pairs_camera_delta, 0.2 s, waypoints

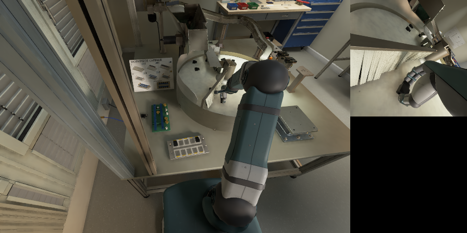R 315 -113 932, 10 66 74, 11 -75 65, 34, tips 15 23 124, 24 72 125, 7 72 125. Base. Camera 919, 0 -62 -79

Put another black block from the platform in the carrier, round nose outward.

position x=+0 y=-11 z=-13 rotation rx=+0.0 ry=+0.1 rz=+0.0 grip=-14 thumb thumb_x=+1 thumb_y=+8 thumb_z=-2 index index_x=+0 index_y=-6 index_z=-1 middle middle_x=+0 middle_y=-5 middle_z=-1 | base forward=+0 left=+0 turn_left=+0.0
